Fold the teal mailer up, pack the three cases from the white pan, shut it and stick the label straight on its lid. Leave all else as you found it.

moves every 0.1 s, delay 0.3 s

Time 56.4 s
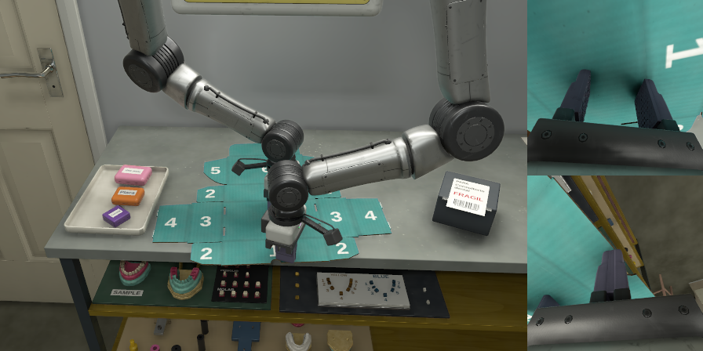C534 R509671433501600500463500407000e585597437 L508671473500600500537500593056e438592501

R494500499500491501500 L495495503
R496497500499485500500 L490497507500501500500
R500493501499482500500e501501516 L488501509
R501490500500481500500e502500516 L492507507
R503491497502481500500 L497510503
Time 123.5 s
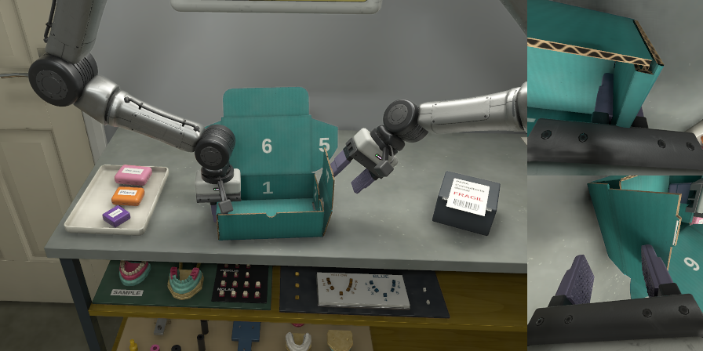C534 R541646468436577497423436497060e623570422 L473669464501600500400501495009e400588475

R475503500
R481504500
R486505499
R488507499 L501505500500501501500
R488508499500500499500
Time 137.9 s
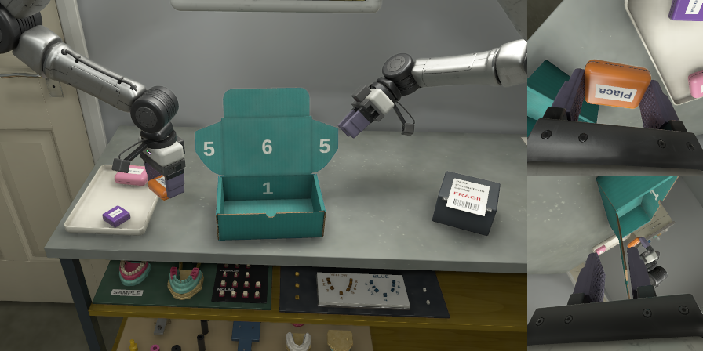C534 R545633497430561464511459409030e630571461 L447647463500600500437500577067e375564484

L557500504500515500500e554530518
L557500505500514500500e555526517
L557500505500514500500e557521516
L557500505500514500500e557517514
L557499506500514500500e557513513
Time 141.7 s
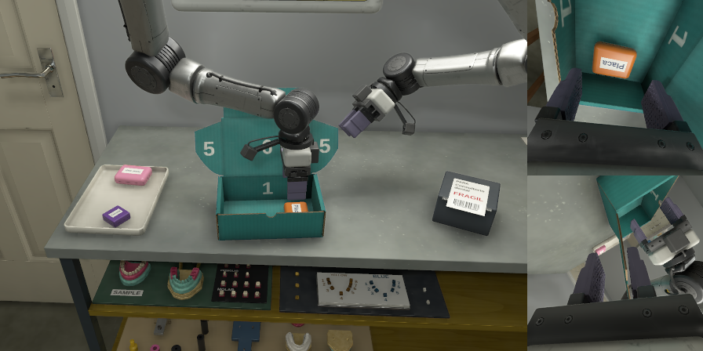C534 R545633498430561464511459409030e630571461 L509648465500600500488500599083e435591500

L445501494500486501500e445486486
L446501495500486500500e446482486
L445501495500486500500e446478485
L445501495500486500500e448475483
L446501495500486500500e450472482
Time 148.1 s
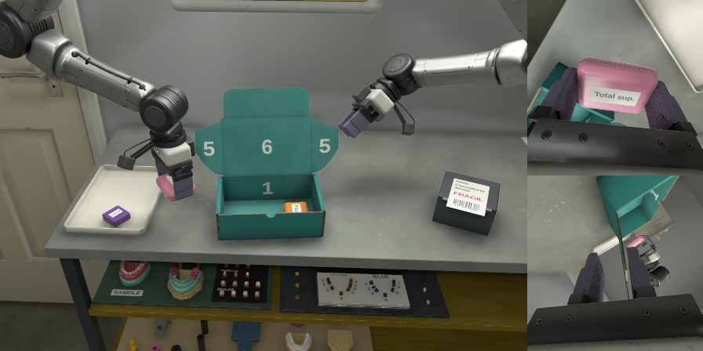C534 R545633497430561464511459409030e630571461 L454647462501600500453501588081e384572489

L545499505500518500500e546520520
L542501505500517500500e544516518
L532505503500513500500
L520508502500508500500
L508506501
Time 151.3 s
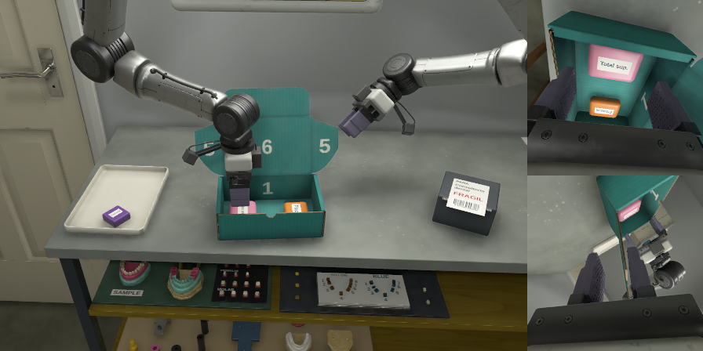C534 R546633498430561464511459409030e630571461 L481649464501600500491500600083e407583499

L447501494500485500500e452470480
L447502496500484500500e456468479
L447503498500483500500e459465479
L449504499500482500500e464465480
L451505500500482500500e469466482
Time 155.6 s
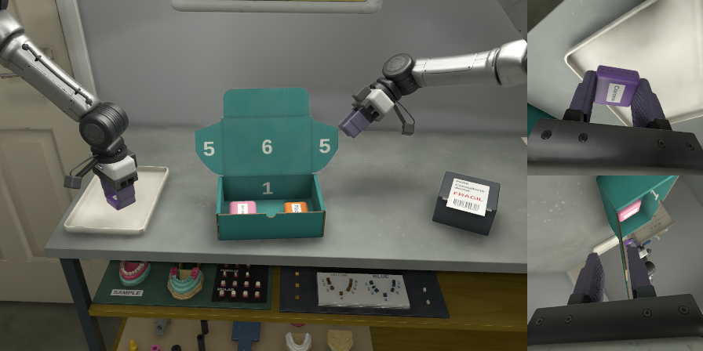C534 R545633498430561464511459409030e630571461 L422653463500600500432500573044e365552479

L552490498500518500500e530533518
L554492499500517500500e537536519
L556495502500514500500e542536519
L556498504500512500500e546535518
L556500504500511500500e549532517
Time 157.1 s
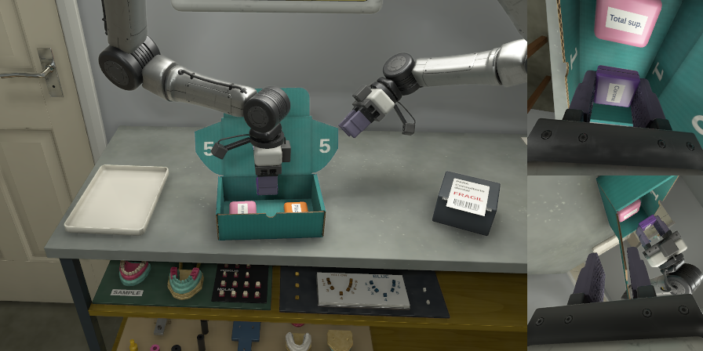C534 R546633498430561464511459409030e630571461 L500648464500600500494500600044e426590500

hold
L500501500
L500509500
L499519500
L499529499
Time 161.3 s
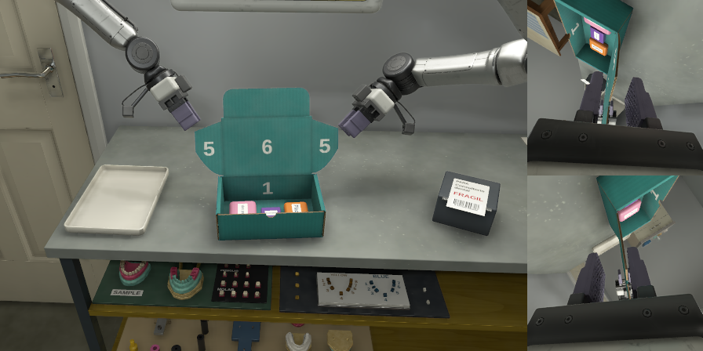C534 R545633497430561464511459409030e630571461 L458626493556577469497539592030e376532519

R499497494501504498500 L508511495499499501500e499519490
R496500491501505498493 L512516493e501527486
R489507489501504498500 L513518492499499500493e502528485
R483512490 L511516494500499500493e504524488
R483514491 L509514495500499500493
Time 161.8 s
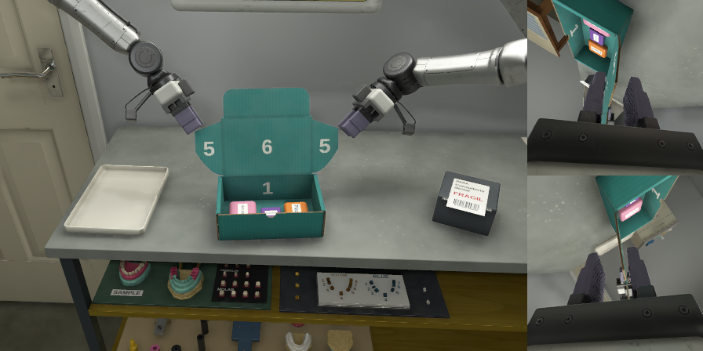C534 R545632496430563467507460409030e631570459 L460629492555577469496539592022e376536517

R486513493 L507509497500500500494
R488510495500500500493 L504504499
R492507497
R496503499500500500493
R500501500
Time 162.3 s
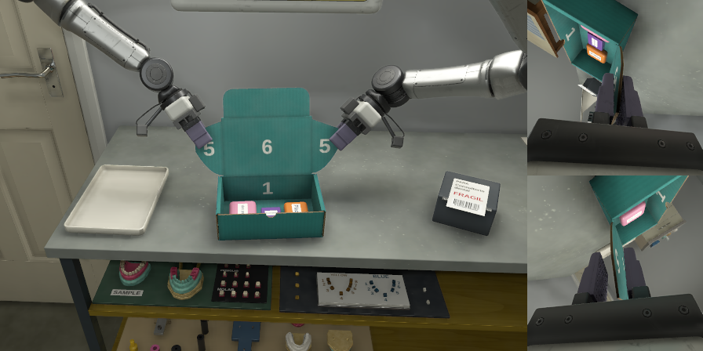C534 R537638492429564469504460408019e626574457 L465636489556577469496540592008e378547513

hold
R500500500500500500497 L500500500500500500497
hold
R500500500500500500497
L500500500500500500497
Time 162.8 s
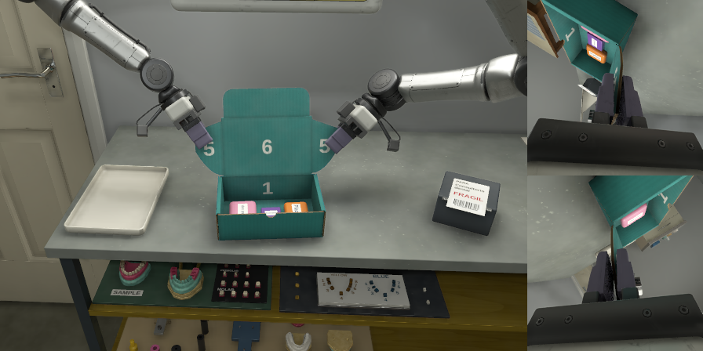C534 R536640491430564469504460408004e625576457 L465636489556577469496540592008e378547513

hold
hold
Re503497505
Re507492515
Re510489522
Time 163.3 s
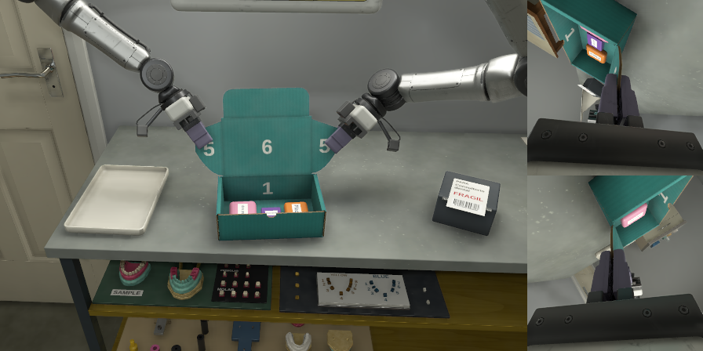C534 R536640491430564469504460408002e625576457 L465636489556577469496540592002e378547513

Re509488525
Re508487525
Re507487525
Re505488524
Re504488524
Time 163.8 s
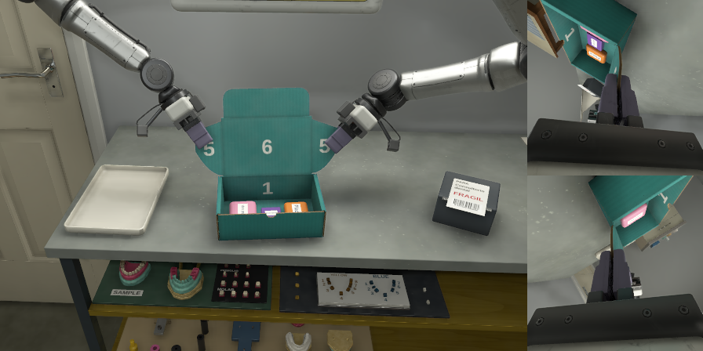C534 R536640491429564469504460408002e629571467 L465636489556577469496540592002e378547513

Re503488524
Re501489524
Re500488524
R500500499501501500500e500489520 L500499499501498501500
R500499498501505498500 L500499497501495502500
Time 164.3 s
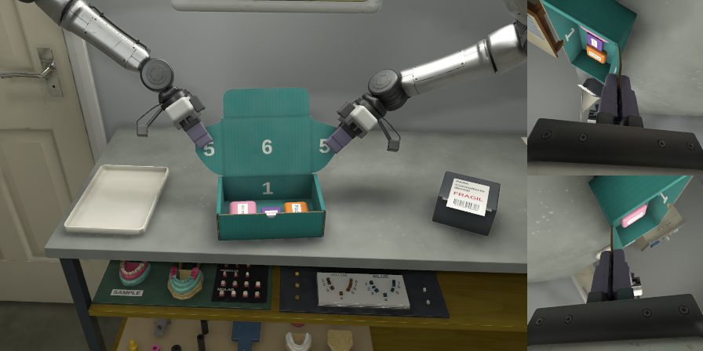C534 R536640491429564469504460408002e631566478 L465636489556577469496540592002e378547513

R500499495502509496500 L501498494502491504500
R500498493503513495500 L502497493502487506500
R499498491504516494500 L502497492503484506500
R498497490504517494500 L502498492504482506500
R497497490504518494500 L503497492504482506500
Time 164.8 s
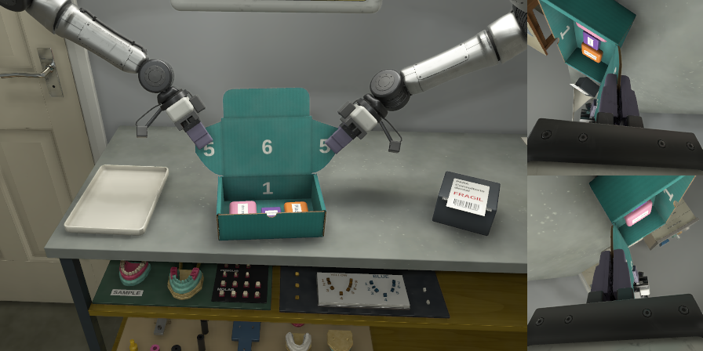C534 R536639490429567478494463407002e632561484 L465636488555580476485537592002e375550506

R497498491504519495500 L503497493503482506500
R497498491504519495500 L504498493504481506500
R496499492504518495500 L504499493504481505500
R496499491504518495500 L505499492504482505500
R496500492504519496500 L505499493504482505500
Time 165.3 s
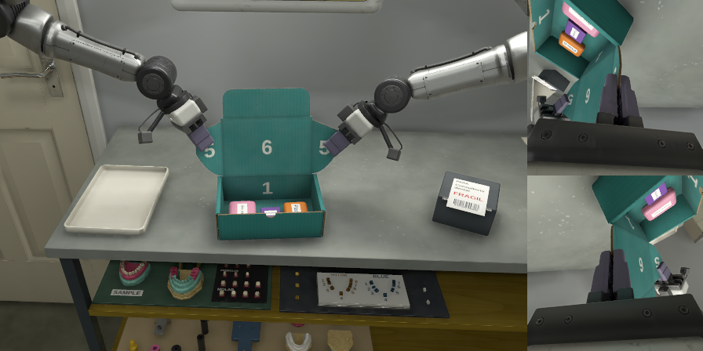C534 R535638485435576505461472412002e635564465 L466634484548587498453528584002e370557487

R496500492504519496500 L506499493504482505500e510517480
R495500492504519496500 L506500493504482504500
R494500493504519496500 L506500494504482504500
R494500492504518497500 L507500493503482504500
R495501493504518497500 L507500494504482504500
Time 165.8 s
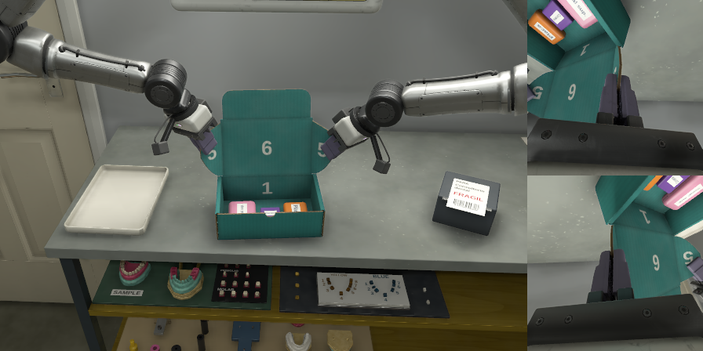C534 R533637481448580531432483429002e628571438 L468634480536591520425516564002e373565473

R495501494504518497500 L507501494504482503500
R494502493504519497500 L507501494504482503500
R494502493505518498500 L507501494505482503500e520517480
R494502492507518499500e457495459 L507502493507483502500
R494503493508518499500e454492461 L507503493508483502500
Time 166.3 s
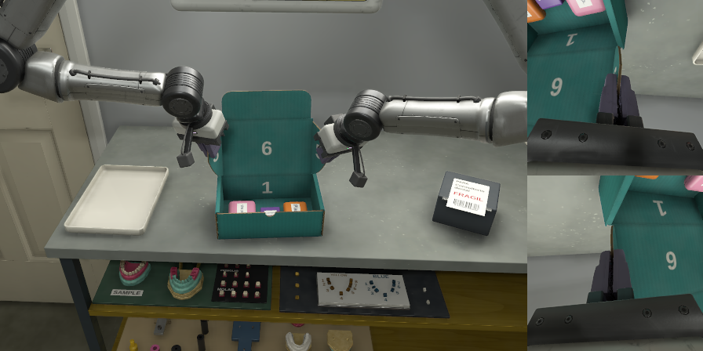C534 R530637477470579554409494458002e607574408 L471633477518591538406505533002e382576458

R494503493508517500500e451490464 L507503493508483501500
R494504493507517500500e450489468 L507503493508483501500
R495504494508517501500e453490475 L507504493508484501500
R495505493511515501500e462492483 L506504493511486500500
R497507492513511502500e478497493 L505505491514490500500
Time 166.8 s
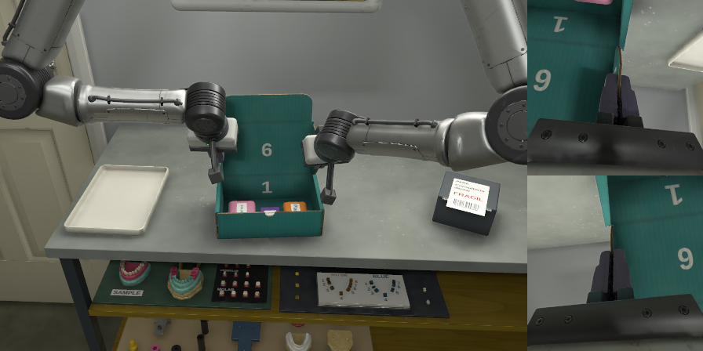C534 R526638474492570571401500489002e582570389 L474634473501585553400500501002e393583446

R498508491516507502500e498506505 L504507489516494500500
R499510492517503502500 L503508489518497501500
R500510493518500501500 L502509490519500501500
R501511493518498501500 L501510491518502502500
R502511494517496500500 L500510491518504504500
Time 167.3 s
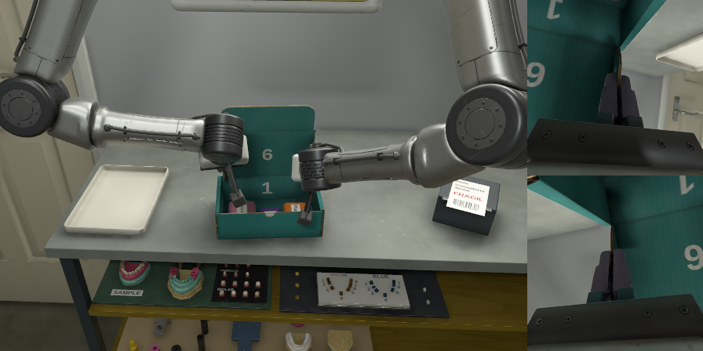C534 R525642470504549587400497507002e574571388 L476638469490568573401503484002e401586437

R502510495516495499500 L499509492516505504500
R502508497512496499500 L499507495512504503500
R501506498508498499500 L500505497508503502500
R500503499504499500500
hold
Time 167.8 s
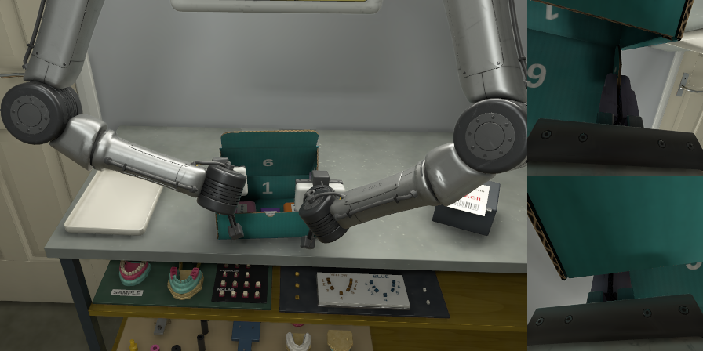C534 R526647467499520598400497499002e580580399 L476642464493542590400502491002e406587435

L500500500500500500500
hold
hold
L501500500500500500516
hold
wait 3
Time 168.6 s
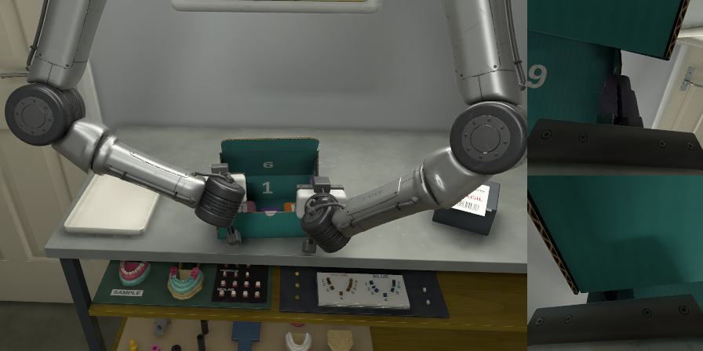C534 R526647467498516599400498499002e579581400 L475643464494539592400502492002e407588435

hold
L500498496
L501494486e500498496
L500490477498501501500e497496492
L497490475496505501500
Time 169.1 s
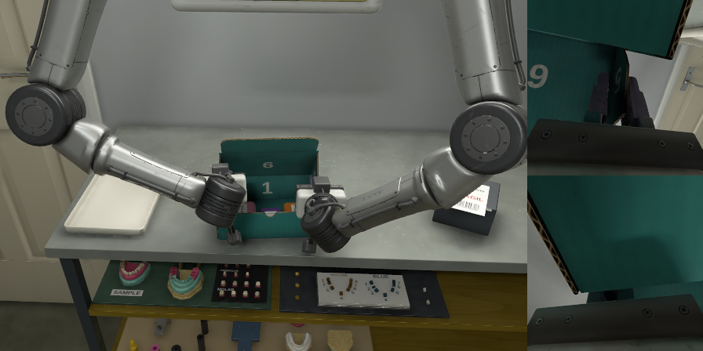C534 R526647467498517599400498498002e579581400 L476643463494539592400502493018e407588434

L492492479493509502500
L488496488490512503500
L486499496489514504500
L485500499489515504500
L485500499489515503540
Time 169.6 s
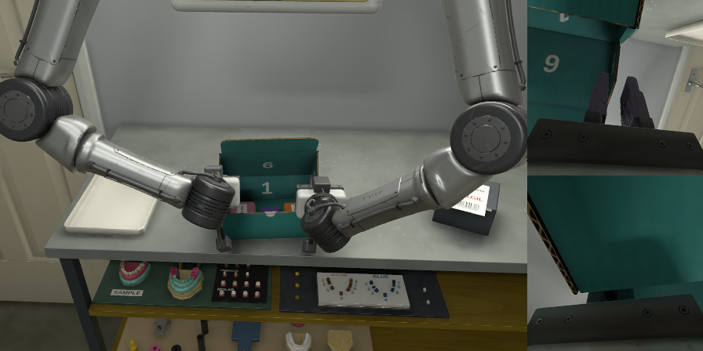C534 R526647467498517599400498498002e580581400 L473639453503548588400499504018e400583432

L487500501488514503540
L488500504488514503540
L490499507488515504540e476486524
L492498511489515504540e479486526
L495498515489514503536e481487526
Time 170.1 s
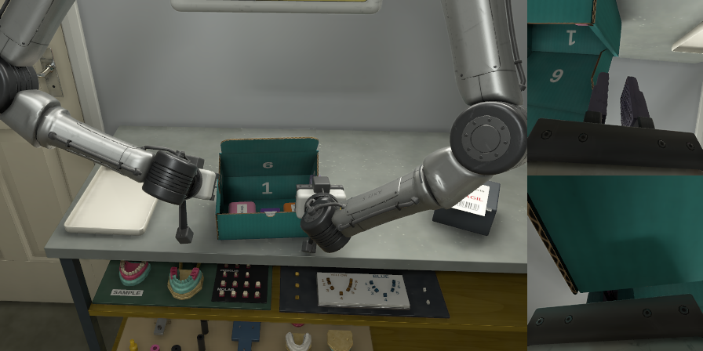C534 R526647467498517599400498498002e580581400 L466639453519564574404496529018e387577439

L496498518488514503500
R500501500 L497498520488515504500
L498497520488515504500
L498497520488514503500
L497497520489514503500
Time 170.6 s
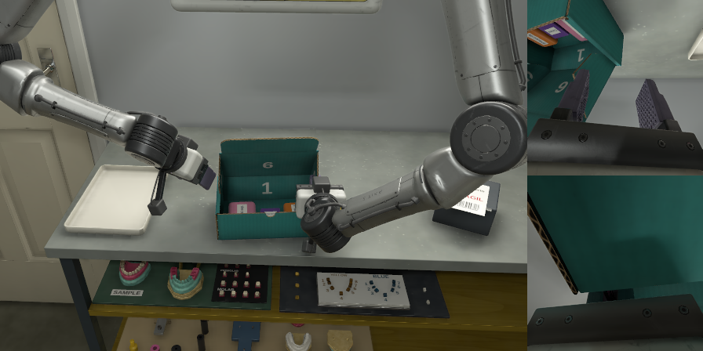C534 R526647467498517599400498498002e580581400 L463638460531580552416498554063e376569453

L496496520489514503500
L497496519488515503500
L497496520488515504500
L499496519488514504500e501490539
L501495517488514504500e504492540
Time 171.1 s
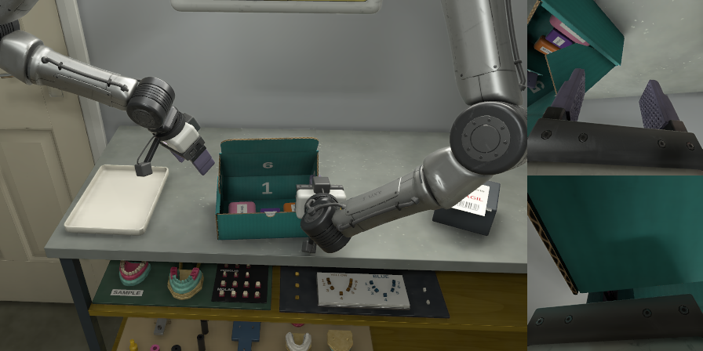C534 R526647467498516599400498498002e580581400 L462636472536591521435508576067e370562472

L504495515488515504500
L508493512488515504500
L514491510488514504500
L520490507487514504500
L525489505487515503500
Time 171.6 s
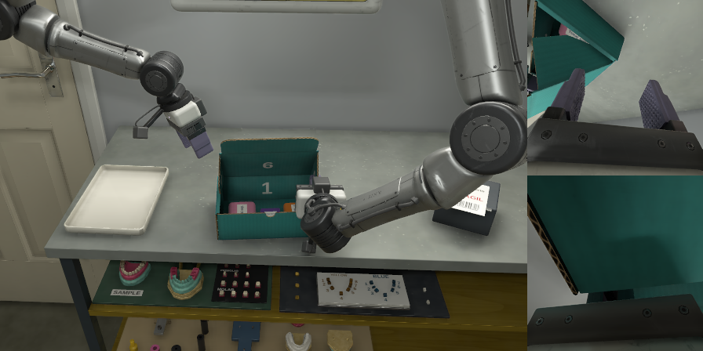C534 R526647467498516599400498498002e579581400 L463633481531595492457521588067e373558492

L528487503488515503500
L531487499488514504500
L534487494488514504500
L536487487489514504500e550513532
L538488478490513503500
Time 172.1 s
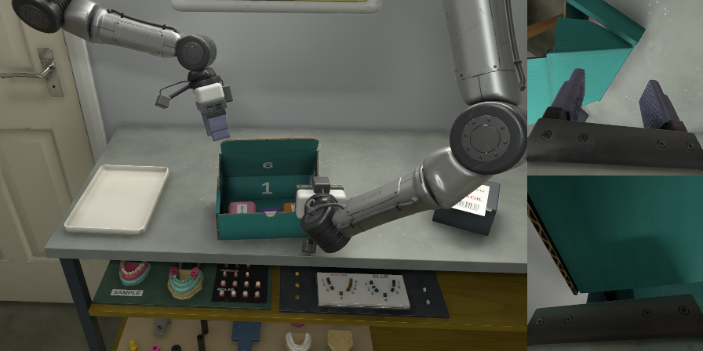C534 R526647467498516599400498498002e579581400 L476626483519592465479539590067e390563512

L536491472491510503500
L529493474493508502500
L520495482496505501500
hold
L502500497
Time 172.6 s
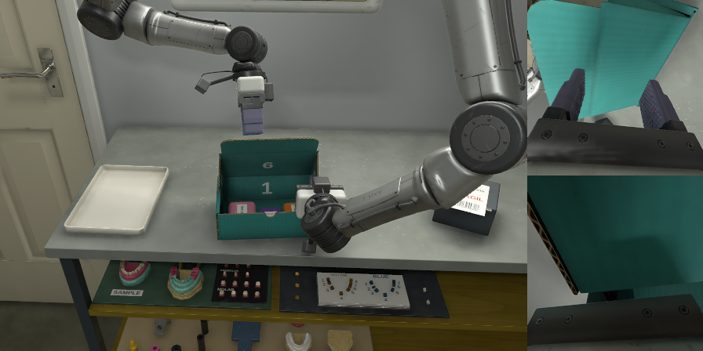C534 R526647467498516599400498498002e579581401 L495621472504585447495553585067e416571522

L499500500500500500500
L500500500
L500502498
L500506491
L500510485499500500500
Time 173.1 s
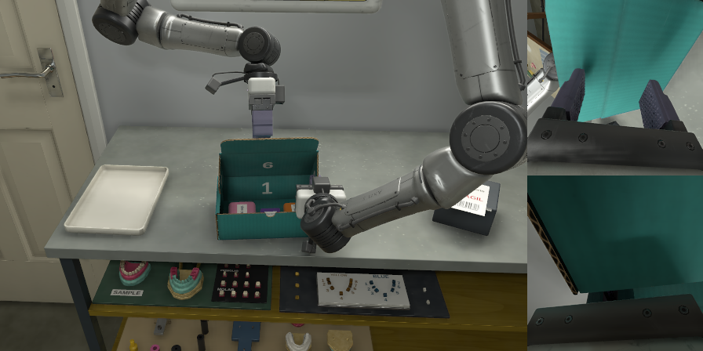C534 R526647467498516599400498498002e579581401 L497620469502584446496554584067e420573522

L500514484
L500515487501501500500
L500516491505501500500
L500516494509500501492
L499515497514500501500
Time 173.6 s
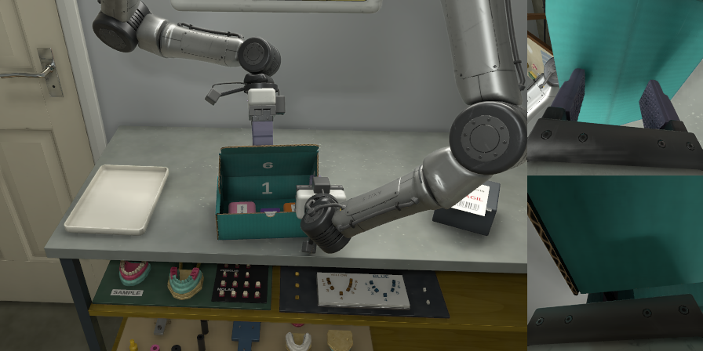C534 R526647467498516599400498498002e579581401 L497625463502584445496555584068e421576518

L499513500517500501484
L499511502519500501500
L499509502520500502475
L499508503520501502500
L498510505520501502476e514507497
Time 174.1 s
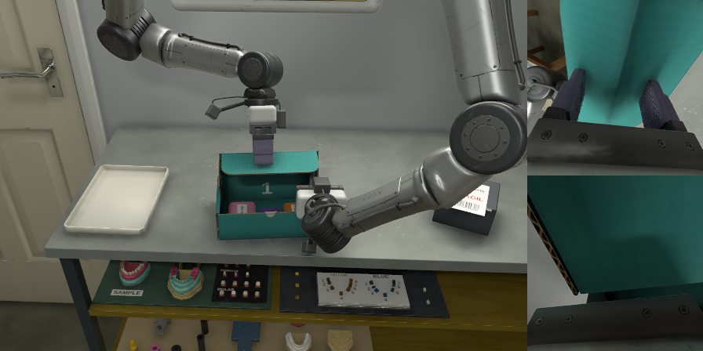C534 R526647467498516599400498498002e579581401 L497631462502593463496537593064e423579516

L498513508520501502500e514506497
L499512506518500501500
L499510504514500501500
L499508504510501501500
hold
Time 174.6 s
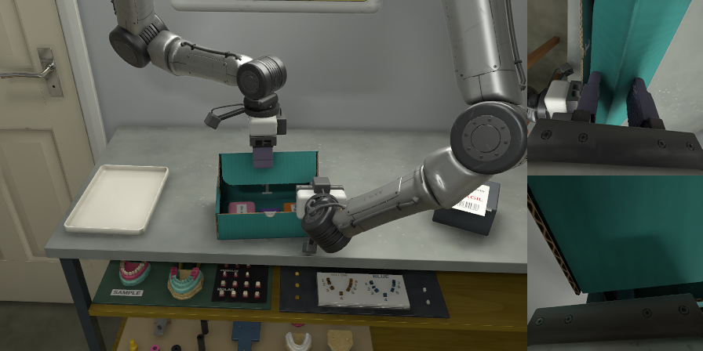C534 R526647467497517599400498498002e580581401 L497632464500600497496503600033e430583514

hold
hold
R500500500500500501513
hold
hold
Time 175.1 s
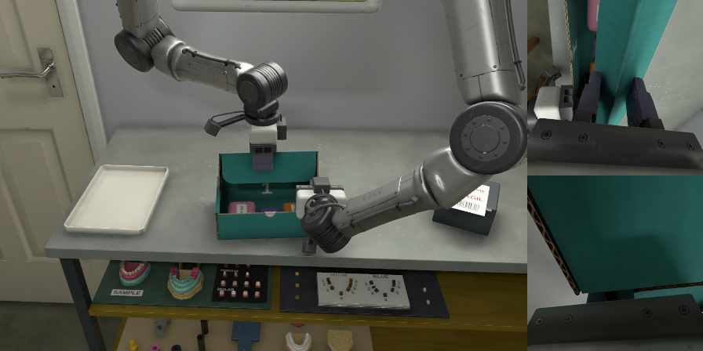C534 R526647467498517599400498498002e580581401 L497634465500600509496491600033e433584512

hold
R499499499
R500497490501498498500
R502496479501496496513
R508494468501496492500e509486486 L501504502
R516492464500497488500e511482481 L501504502501499500500
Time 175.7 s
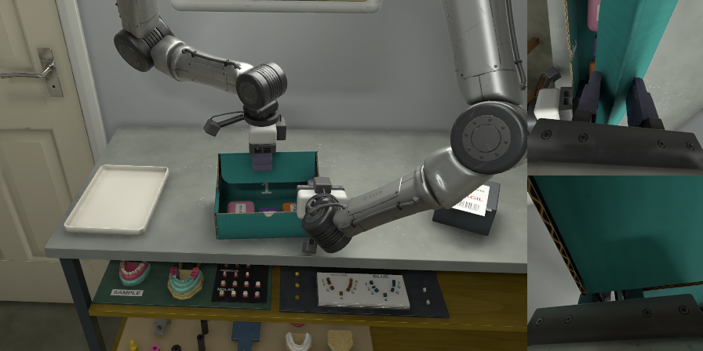C534 R526648467498517599400497499015e580581401 L497634465499600509496491600033e433584512

R522492467499499484500e511480480 L501506500504499500500
R525492474499502482500 L501508498508500500500
R527492479499504481500 L501511494513500501500
R527493481499504481500 L500514492517499501500
R529496483499504481500 L501516491520499501500
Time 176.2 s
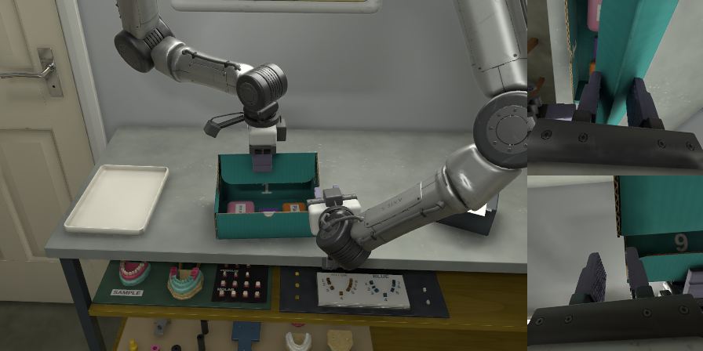C534 R533644450497519598402518494028e585572391 L497635465499599512496488599033e434586510

R529498486498504482500 L501516492520500501500e513515471
R531499490498504482500 L500516493520500501500e504516463
R533501492499504481500 L500516493519500501525e499515460
R534504496499504481500 L500515494514500501500e498511467
R534505497498504481500 L500512494507500501500e498507477
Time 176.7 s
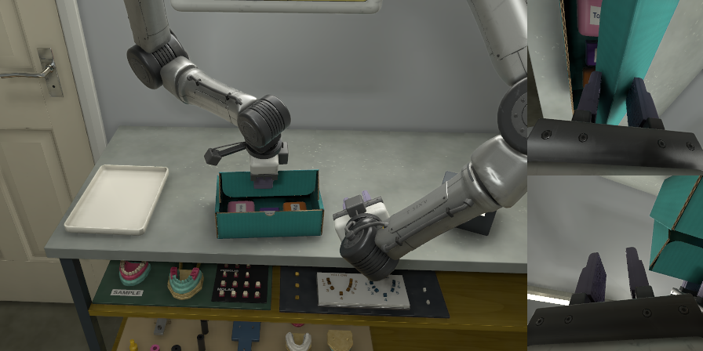C534 R548641441511521597413550499028e588564385 L497642460498590543496457590033e441593496

R535505499498504482500 L500509493497500500500e490504486
R536506499499504482500 L500506492487500499500e481502489
R536506499499504481500 L500504493482500499500e476500491
R535506499499504481500 L500504494481500499500e479498497
R536505498498504482500 L500505493480500499500e484496503
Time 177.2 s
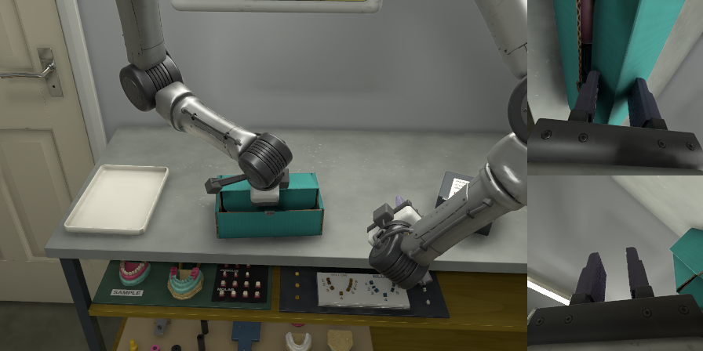C534 R564643439523518596433574502028e589562384 L497648457498583556496444583042e439597486

R536505499498504482500 L500508494480500499500e487495507
R535506500498504481500 L500510496480500499500e488495508
R533507501498504481500 L500512497481500499500e489496509
R529509505499504482500 L500511498485500499500
R525512510499504482500 L499510499488500499500
